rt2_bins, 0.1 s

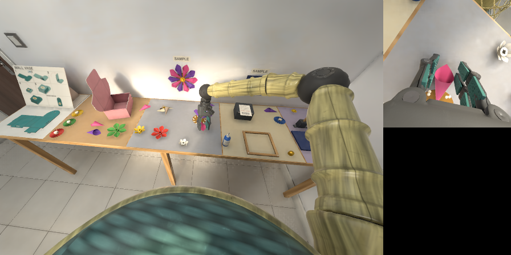R 705 85 814, -35 -6 -94, -42 90 10, 45. Base. Camera 126 19 1449, 65 16 -75, 25 -97 0

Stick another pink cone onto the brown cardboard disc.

0 128 128 128 128 128 128 158 128 128 128
